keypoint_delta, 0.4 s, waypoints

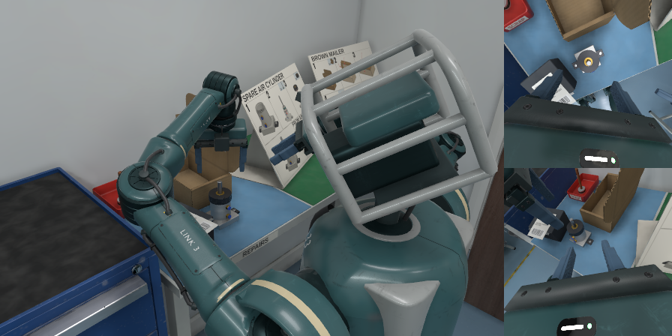R 64 466 941, -79 61 8, 11 1 99, 49. L -71 470 884, -4 98 19, 99 2 12, 89. Base. Camera 1493, 0 47 88, 100 -1 0

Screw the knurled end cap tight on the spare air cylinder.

R500500500499500499500501499 L507476464494493531494491530 B500500500
